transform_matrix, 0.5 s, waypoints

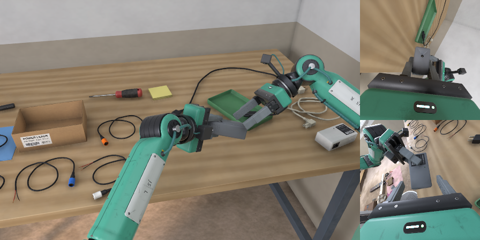R 473 -406 937, 40 74 -54, 67 -64 -38, 88. L 520 -347 924, -7 -90 -43, 11 -43 89, 35. Camera 169 187 1417, 53 -60 -60, -75 -66 -1
right matrix: 0.627 0.670 0.397 0.473 0.211 -0.637 0.742 -0.406 0.750 -0.381 -0.541 0.937; gripper: 0.088
left matrix: 0.991 0.112 -0.071 0.520 -0.016 -0.434 -0.901 -0.347 -0.132 0.894 -0.429 0.924; gripper: 0.035

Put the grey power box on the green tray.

right matrix: 0.627 0.669 0.398 0.489 0.211 -0.638 0.741 -0.375 0.750 -0.381 -0.541 0.915
left matrix: 0.991 0.110 -0.079 0.521 -0.023 -0.439 -0.898 -0.346 -0.133 0.892 -0.433 0.924; gripper: 0.000
